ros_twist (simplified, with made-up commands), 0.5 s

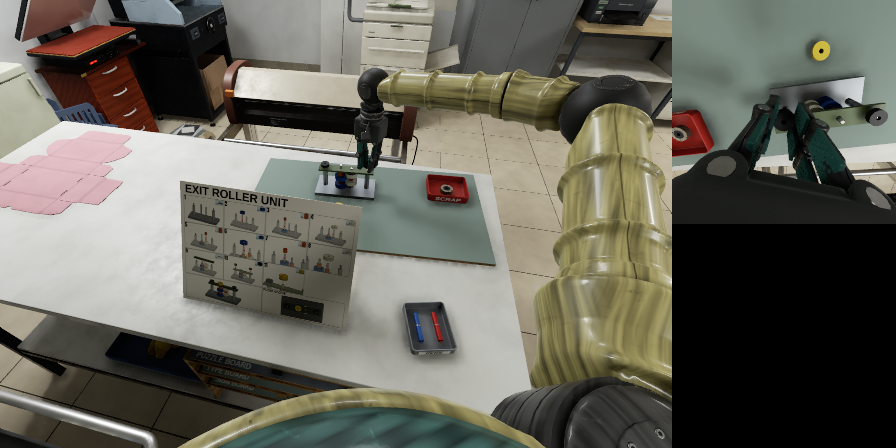R 834 -459 147, -1 0 -100, 84 55 -1, 22. Base. Head -24 46. Camera 124 -34 721, 64 -28 -72, -41 -91 0

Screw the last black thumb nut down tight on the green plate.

twist: {linear: {x: 0.043, y: -0.028, z: -0.026}, angular: {x: 0.00, y: 0.00, z: 0.36}}
gripper: {position: 0.001}
cmd_vel: {linear: {x: 0.000, y: 0.000}, angular: {z: 0.000}}
head: {pan: 0.00, tilt: 0.00}
